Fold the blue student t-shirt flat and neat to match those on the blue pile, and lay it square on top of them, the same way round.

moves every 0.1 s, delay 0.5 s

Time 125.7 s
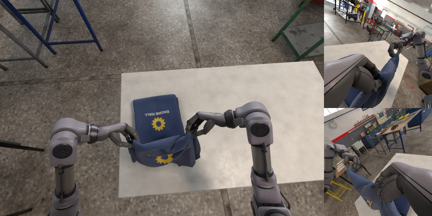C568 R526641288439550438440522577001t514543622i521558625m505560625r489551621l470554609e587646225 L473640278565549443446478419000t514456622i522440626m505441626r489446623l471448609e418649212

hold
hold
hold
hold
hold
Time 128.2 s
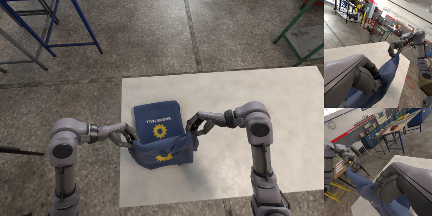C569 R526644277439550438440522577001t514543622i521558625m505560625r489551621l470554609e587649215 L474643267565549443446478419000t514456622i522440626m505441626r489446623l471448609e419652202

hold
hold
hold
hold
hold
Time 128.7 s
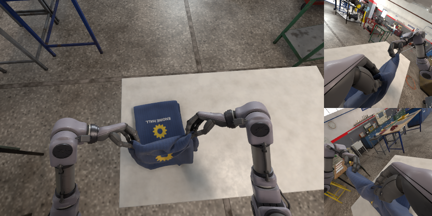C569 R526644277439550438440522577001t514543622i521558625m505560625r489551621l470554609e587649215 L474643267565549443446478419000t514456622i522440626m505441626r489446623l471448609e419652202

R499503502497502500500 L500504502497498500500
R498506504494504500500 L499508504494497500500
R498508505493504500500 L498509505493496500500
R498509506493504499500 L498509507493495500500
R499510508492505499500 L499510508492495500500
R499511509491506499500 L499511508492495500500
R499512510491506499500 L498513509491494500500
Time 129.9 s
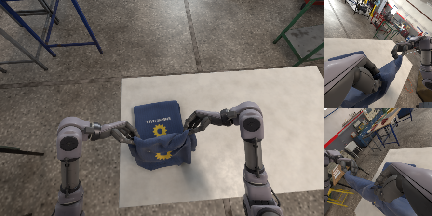C569 R525651282432538438450539578001t513543622i521558625m505560625r489551621l470554609e580651216 L473651273573537442456461419000t514456622i522440626m505441626r489446623l471448609e422653203

R499515513489508498500 L498515513489493502500
R499515513489508498500 L498515513489493502500
R499515513490508498500 L497515513490493502500
R498514512490508498500 L497514513490494502500
R498513512490508498500 L498513513490494502500
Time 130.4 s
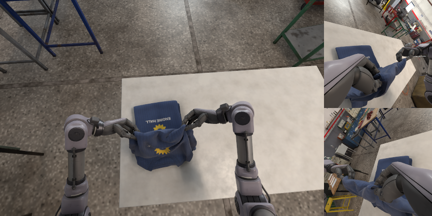C569 R524659290423526442464557574001t513543622i521558625m505560625r489551621l470554609e574653218 L472659280580526445467443425000t514456622i522440626m505441626r489446623l471448609e425653207

R499513513491508497500 L498513513490494502500
R499513514491508497500 L497514513490494502500
R498513514490508498500m500486494 L497513514491494502500
R498513514490508498500 L497512514491493503500
R499512513491508497500 L497512514491493503500
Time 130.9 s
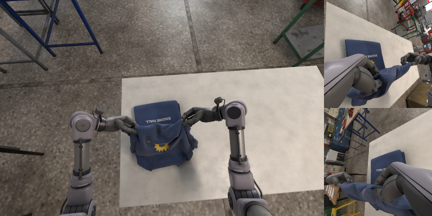C569 R523666296416518449475571566001t513543622i521558625m505560625r489551621l470554609e569653222 L471666287585518450477429434000t514456622i522440626m505441626r489446623l471448609e429654212

R499512514491508497500i498479491 L497513514491494503500
R498512514491508497500 L497512514491494502500
R498512514492508497500 L497511514491493503500
R498511513492508497500 L497511514492494503500
R499511514492507498500 L497511513492494503500
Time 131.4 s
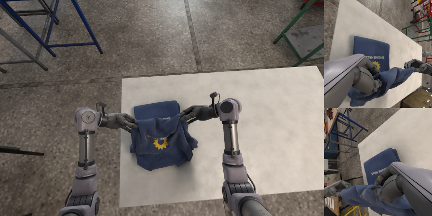C569 R522673304410513459488583555001t512543622i521558624m505560626r489551620l470554609e565653227 L470673295590514458487417446000t514456622i522440626m505441626r489446623l471448609e431653219

R499510514492507498500 L497510514493494503500
R499510513493507497500 L497510513493494503500
R498510512493507497500 L497510512493494503500m500515493
R498510512493506497500 L497510512493494503500
R499508512494506498500 L497509512494494503500
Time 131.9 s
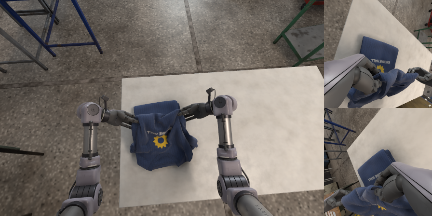C569 R521680312405512471499591541000t512543622i521557625m505560626r489551620l470554609e561652233 L468680303594512467497409459000t514456622i522440626m505441626r489446623l471448609e433652226

R499508512494506498500 L498508511494494503500
R499508511494505497500 L498508511495494503500
R499508511495505497500 L498508511495495503500
R499507510495505498500 L498507510495495502500
R499507510495505498500 L498507510495495502500
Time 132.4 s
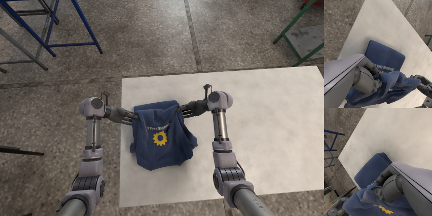C569 R520686320402513482507596527000t512543622i521557625m505560626r489551620l470554609e558650238 L467686311596513477506404473000t514456622i522440626m505441626r489446623l471448609e435650232

R499507510495505497500 L497507510495495503500
R499507510495505497500 L497506511495495503500
R499506509496505498500 L498506509496496503500
R499504506 L499504505498497502500
hold
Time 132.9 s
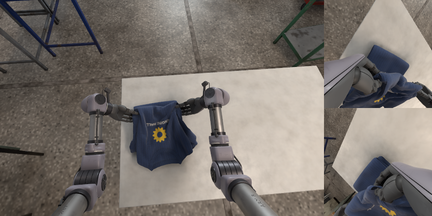C569 R519690326402515490514598516000t511543622i521557625m505560626r489551620l470554609e556648244 L466690316598515485513402483000t514456622i522440626m505441626r489446623l471448609e436648237

hold
hold
hold
hold
hold
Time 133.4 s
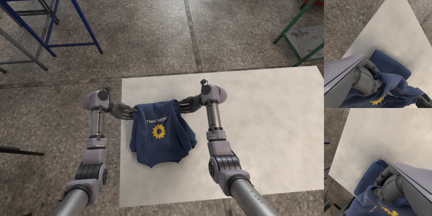C569 R519692330402517494517598511000t511543622i521557625m505560626r489551620l470554609e554646247 L465692320598518489517402488000t513456622i522440626m505441626r489446623l471448609e437647241

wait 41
R501503503498501499500 L500504503499498500500
R501507506497502498500 L500508506497497500500
R501508508498502499500 L500508507497496501500
R501508507498502499500 L500507507498496501500
R501507505497502499500 L501508505498497501500
R500507506497502499500 L500507506497496501500
R501506506498502499500 L500506506498496501500
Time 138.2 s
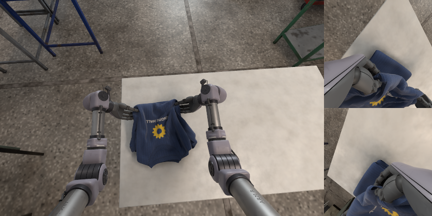C569 R519694331402519495518598508000t511543622i521557625m505560626r489551620l470554609e554645249 L465694321598517491517402491000t513456622i522440626m505441626r489446623l471448609e437646242

R501506505498502499500 L500506505498497501500
R501506503498502499500 L500505504498498501500
R501504504499501499500 L499504503499498501500
R501503504499501499500 L499504502499498501500
R501503502 L500504502499498501500
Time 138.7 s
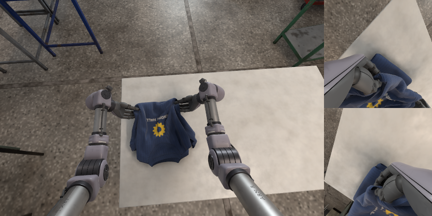C569 R519698335402520498519598504000t511543622i521557625m505560626r489551620l470554609e553642254 L465698325598519497519402496000t513456622i522440626m505441626r489446623l471448609e438645245

R501503502 L500502502
Rt509535480 L500501501t507467480m500515493
Rt507526487i499485494m500489496r500500499l500502500 L499501501t505476488i498520492m500511495r500500499l500498501
Rt505506497i500496498m500496498r499506501l499505500 Lt503495498i499508497m500504498r500496499l499493501
R500501500t504492501i500503500m500500499r499510501l499506500 Lt502510502i500500499m500499499r499493499l498492500
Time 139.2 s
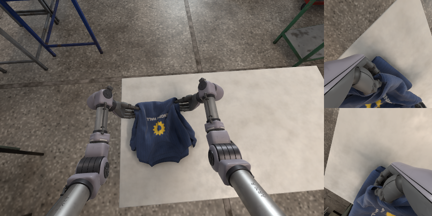C569 R520700336402521499521598501000t511543622i521557625m505560626r489551620l470554609e553640257 L465701326598520500520402500000t513456622i522440626m505441626r489447623l471448609e439644247

Rt504489502i500504500m500501499r499509501l499506500 Lt502512502i500499499m500498499r499493499l498493500
Rt504489502i500504501 Lt501512502i500498499
Rt501494501 Lt500506501i500498500r500498500
Rt500499500 Lt500501500l500499500
hold
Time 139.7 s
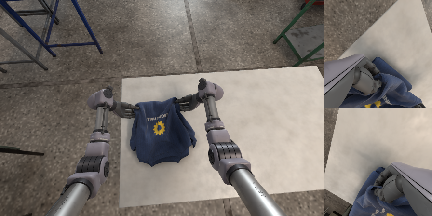C569 R520701337402521499521598501005t514539623i521558625m505560625r488558621l469559609e553640258 L465701327598520501521402500005t515461623i522441625m505441625r488442621l469441609e439644247

R501500500i500499500
L499500500t500499500m500501500r500501500l500501500
R501500500 Lt500493498i500503499m500502499r500504500l501504500
R501500500 L499500500t501488496i500506498m500503498r501505500l501505500
L498500500t501487496i499507498m500504499
R502500500 L498501499
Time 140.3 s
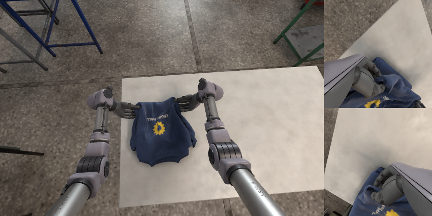C569 R520701337402521499521598501014t515532624i522561626m505561625r488562621l469562609e553640258 L465701327598521501521402500014t515468624i522438625m505439625r488438621l469438609e439644247

R503500501 L497500499m500502500r500501500
R505500501 L496500499t501495499r500502500l500501500
R506500501 L494500500t500498500i500503500
R506501501 L493500499t500500501i500502500m500501500r500502500l500501500
R506501501 L493500499t500501501i500501500r500502500l500502500
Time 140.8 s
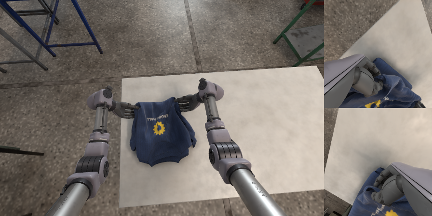C569 R521701337402521499521598501014t515532624i522561626m505561625r488562621l469562609e554639258 L464701326598521501521402500002t516459622i521442624m505442624r488443621l470443609e438644247

R507500501 L493500499t500501501r500502500
R508500501 L492500499t500501500r500502500l500502500
R508500501 L492500499t500501500
R508500502 L491500499t500501500
R509500502t500498500i500503500m500502500r500502500l499503500 L491500499
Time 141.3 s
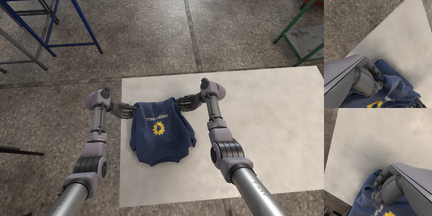C569 R524701337402521499521598501014t515532624i522561626m505561625r488562621l469562609e556639259 L461701326598521501521402500003t515461623i521442625m505442625r489446622l470444610e436644247

R509499502m500503500 L491500499t500502500i500499500m500499500r500498500l500498500
R509500501m500502500 L491500499t500503501m500498501r500495500l499495500
R508500501t500497500i500503500m500503500r500503500l499503500 L491500498t500507501i501494501m500494501r499492500l498493500
R509499501t500498500i500502500m500502500r500502500l500502500 L491499498t500503500i500498500m500497500
R510498502t500496500i500504500m500504500r500504500l499503500 L491499498499500499500t500505500i500495500m500495500r499493500l499494500
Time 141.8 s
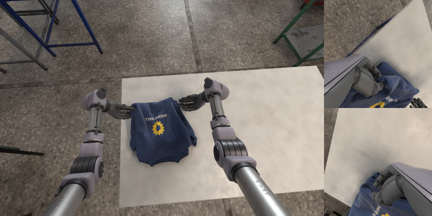C569 R528701338402521499521598501014t515532624i522561626m505562625r488562621l469562609e558638260 L457701325598521501521402500005t515463624i521442625m505443625r489447622l470446609e433643247

R511498502499500501500t500498500i500502500m500501500r500501500l500501500 L490498498t500501500i500499500m500499500r500498500l499497500
R511497502t500496500i500504500m500503500r500504500l499503500 L488497499500500499500t500504500i500496500m500496500r500496500l499495500
R510497502500500501500 L489497499t500506500i501494500m500494500r499494500l499493500
R506499500 L494498499500500499500
Rm500501500
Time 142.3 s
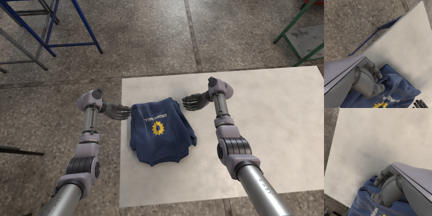C569 R534701339402521499521598500022t515528624i522566626m505566625r488566621l468567609e561636261 L452701324598520501520402500015t515468624i522438625m505438625r488438622l469438609e430643246

Lr500498500
R500500500
hold
hold
hold
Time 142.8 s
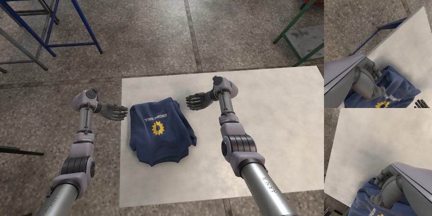C569 R537700339402519499519598500030t515524624i522569626m505569625r487570622l467570609e564635263 L448700324598518501518402500029t515475624i522431625m505431625r487430622l467430609e427642246

R499500499
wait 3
R502499498503497500500 L498500497503503501500
R504498495507493499500 L497499494506506501500
R505498493508491499500 L497499492508508501500
R504498493508491500500 L497498492508508502500
R504498494508491500500 L497498492508508502500
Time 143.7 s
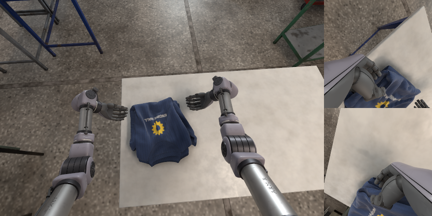C569 R537700339402519499519598500030t515524624i522569626m505569625r487570622l467570609e564635263 L448700324598518501518402500029t515475624i522431625m505431625r487430622l467430609e427642246

R505498493508490499500 L497499492508509501500
R505497492508490499500 L497499492508509501500
R505497492509490499500 L497498492508509502500
R505499491509490499500 L497498491508509502500
R505498492509489499500 L496499490508510502500
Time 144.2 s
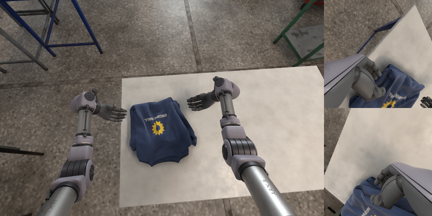C569 R539699335403522487519597517030t515524624i522569626m505569625r487570622l467570609e566638259 L446699320597522490520403484029t515475624i522431625m505431625r487430622l467430609e426644242

R505498492509489499500 L496499491508510502500
R505498492509489499500 L497498491509510502500
R505498491509489499500 L497498490509510501500
R506498490509488499500 L496498490509511501500
R506498490509488499500 L496498490509511502500
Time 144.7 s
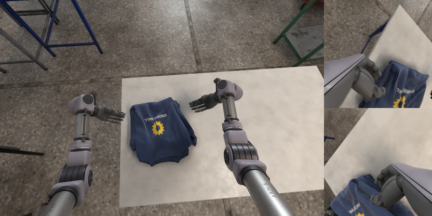C569 R542698330408527472516592536030t515524624i522569626m505569625r487570622l467570609e567640255 L444699314593528477519408466029t515475624i522431625m505431625r487430622l467430609e424646238

R506498491510488499500 L496499489509511502500
R507499490510487499500 L496499489508511502500
R506499490509487499500 L496499489508511502500
R506499490509487499500 L496499490509512502500
R507499489510487499500 L496499489509512502500
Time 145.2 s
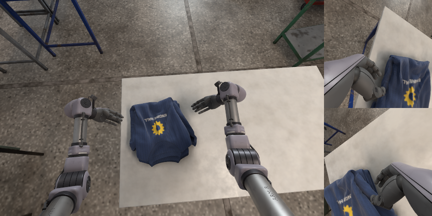C569 R546697325416536458508583555030t515524624i522569626m505569625r487570622l467570609e569642251 L441698309586536464513416447029t515475624i522431625m505431625r487430622l467430609e422647233

R508499489510487499500 L496499488509512502500
R508499489509486499500 L495499489509513503500
R507499490509486499500 L495500490509513503500
R507499490510486499500 L495500489509512502500
R507500489509486499500 L496500488509513502500
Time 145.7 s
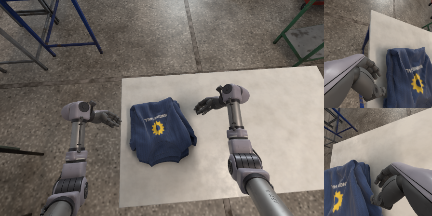C569 R549697319428545448496573568030t515524624i522569626m505569625r487570622l467570609e572644247 L439698303576545454504425433029t515475624i522431625m505431625r487430622l467430609e420649228

R507500489509486499500 L496500488509513502500
R508500491510486499500 L495499490509513502500
R508500490509485499500 L495500489508513502500
R508500489509485499500 L495500489508513502500
R508500490509485499500 L495500490509513503500
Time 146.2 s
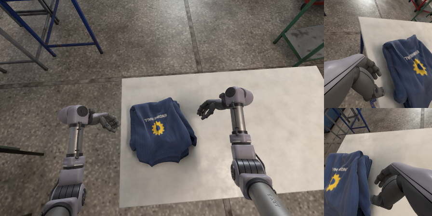C569 R554697313444558440478559578030t515524624i522569626m505569625r487570622l467570609e574646242 L436698296562558447490438422029t515475624i522431625m505431625r487430622l467430609e419650222

R507501490509486499500 L496500490508513503500
R508500491509486499500 L496500490508514502500
R508500491509486499500 L495500490508514502500
R507500491508485499500 L495500490508513502500
R507501491508485499500 L495501490508513503500
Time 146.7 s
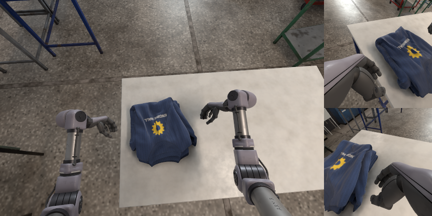C569 R560697307464571439456545578030t515524624i522569626m505569625r487570622l467570609e577647238 L432698290543571444470452417029t515475624i522431625m505431625r487430622l467430609e417650217

R507501491508485499500 L496501491508513503500
R508500491509485499500 L496500491508514502500
R507500492508485499500 L496500491507514502500
R507501493508486499500 L496500492507513502500
R507501493508486499500 L496500492507513502500
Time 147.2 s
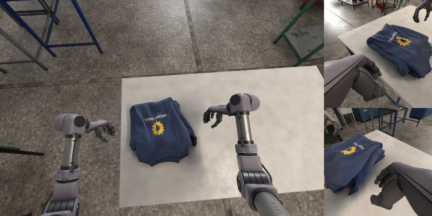C569 R564698302481581444438534570030t515524624i522569626m505569625r487570622l467570609e579648233 L429699285527580446453462420029t515475624i522431625m505431625r487430622l467430609e415650212

R506501492507486499500 L497500492507513502500
R506501493507486499500 L496500492507513502500
R506500494507486499500 L496500493507513502500
R506500493507485499500 L497500493507513502500
R505500494507486499500 L497500493507513502500
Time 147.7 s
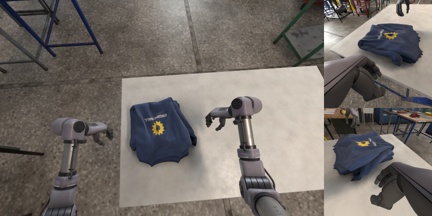C569 R569699298497589455421525555030t515524624i522569626m505569625r487570622l467570609e581649229 L426699280511588454435471430029t515475624i522431625m505431625r487430622l467430609e414650207

R505500494506487499500 L497500494506512502500
R505500494506487499500 L498500494506512502500
R505500495506487499500 L498500494506512502500
R504500495506487499500 L498500494506512502500
R503500495506487500500 L498499495506512502500
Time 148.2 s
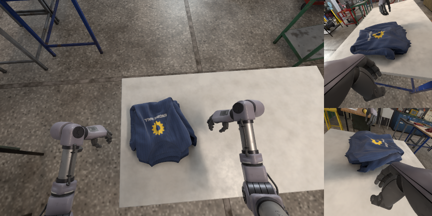C569 R573699295510595470408520533030t515524624i522569626m505569625r487570622l467570609e582649224 L424700276496594467419478446029t515475624i522431625m505431625r487430622l467430609e412649202

R504500495506487500500 L498499495505511502500
R504500495505488499500 L499499495505511502500
R503499496505488499500 L499499496505511501500
R502499496505488500500 L499499496505511501500
R503500496505489500500 L499499496505510502500
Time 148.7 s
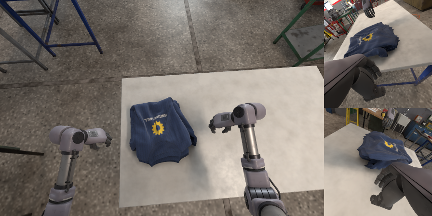C569 R575699292517597484403520513030t515524624i522569626m505569625r487570622l467570609e584650220 L422700274487597479410480462029t515475624i522431625m505431625r487430622l467430609e412649197

R502499496504490500500 L499499496504509502500
R501499498502493500500 L499500498502506501500
L499500499501502500500
hold
L500500500
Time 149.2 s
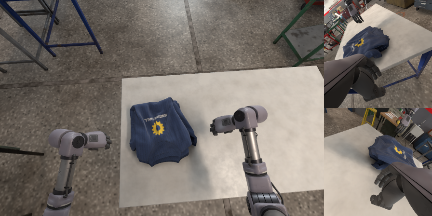C569 R577699291520598498402520492030t515524624i522569626m505569625r487570622l467570609e585650217 L421699272481598493404480480029t515475624i522431625m505431625r487430622l467430609e412648194

hold
R500500500 Lt515495500i501489501m500495501r500499500
Lt540475492i503466497m500474504r499488502l499495500
Lt550455477i506443485m500443496r496461499l497484498
Lt536441461i506444477m500429480r495445490l493467491
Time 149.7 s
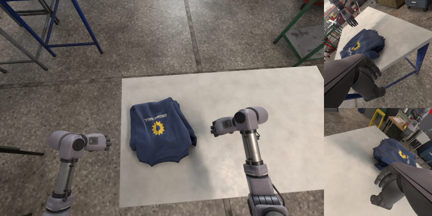C569 R577699290520598503403520485030t515524624i522569626m505569625r487570622l467570609e585650216 L421699271479598497403479486029t515475624i522431625m505431625r487430622l467430609e411648193

Lt501441457i504461476m500449479r494440474l491460482
Lt489463472l493468482
Lt488483488i501492491m500490491l496484488
Lt494495497m500493492l498492493
Lt496497498r500499498l499495494
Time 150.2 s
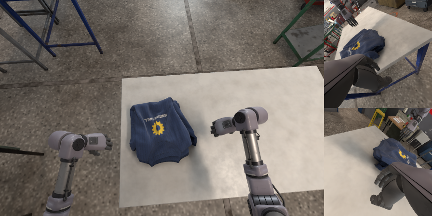C569 R577699290520598503403520485030t515524624i522569626m505569625r487570622l467570609e585650216 L421699271479598497403479486042t562445612i527386619m505390628r485405624l465420609e411648193

Rt515504501i501510501m500505502r500501500
Rt539525492i503535497m500524504r499513502l499505500 Lm500499499l500498497
Rt550545477i506561482m500557496r496539499l496520497 Ll500498497
Rt536560461i506558474m500572480r495555490l492536489 Ll500498497
Rt502559457i504538476m500552479r494559474l491542480
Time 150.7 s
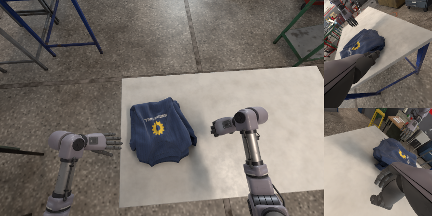C569 R577699290520598503403520485030t515524624i522569626m505569625r487570622l467570609e585650216 L421699271479598497403479486029t558398575i530357597m505348604r480356598l456380588e411648193

Rt488539471i502516486
Ri501506493m500510491
Rt493505497m500508492r499505495l498507493
R500501500t497502499
R500503500i500501499m500502497 L500502500
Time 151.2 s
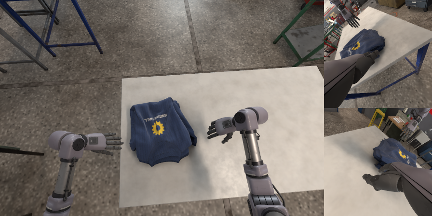C569 R577699290520598503403520485044t572575596i529633608m505635618r483616618l461597604e585650216 L421699271479598497403479486029t555396574i530357597m505347602r480356597l456380588e411648193

R500504499 L499504500
R500505499t501500500 L499505499
R500506499 L499505499
R500506500t499500500 L499505499500500499500
R500506500t497501500 L499505500
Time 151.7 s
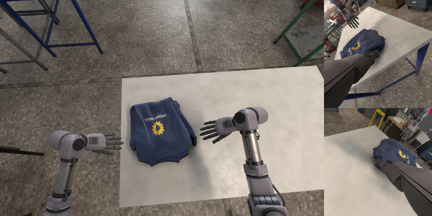C569 R577699290520598503403520485030t556604575i530643597m505653602r480644598l456621586e585650216 L421699271479598497403479486029t555396574i530357597m505347602r480356597l456380588e411648193

R500505500501500501500 L499505500
R500505500t496502500 L500504500
R500505499t501500500 L501504500
R499506500 L500505500
R500506500 L499505499500500499500
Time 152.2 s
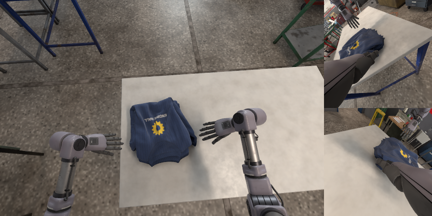C569 R577702290520598503403520485030t557603575i530643597m505653602r480644598l456622586e584650216 L420702271480598497403480486029t555396574i530357597m505347602r480356597l456380588e411648193

R500505500t502499500 L499505499
R499505499500500501500t501500500 L499505500
R499505499t500500499 L500505500
R500505499t499500500 L501505500
R500506499t499500500 L500505499
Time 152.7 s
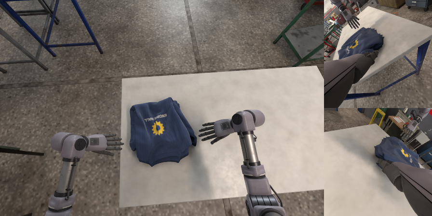C569 R577705290519598503403520485029t555604575i530643597m505653602r480644598l456622586e583651216 L420705271481598497403481485029t555396574i530357597m505347602r480356597l456380588e412649193

R500506500 L500504500500500499500
R499506500500500501500t498501500 L500505500
R498505500t500501500 L499505500
R499505499t501500500 L500505499
R499505499t501500500 L500504499
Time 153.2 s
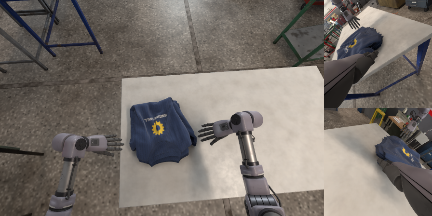C569 R577708289519598503403519485030t557603574i530643597m505653602r480644598l456622586e582651215 L420707271481598497403481485029t555396574i530357597m505347602r480356597l456380588e413649193

R499505499t501500500 L500504500
R499506500 L500504500
R498506500t501499500 L500504500500500499500
R498505499t499500500 L500504500
R498504499 L500504500
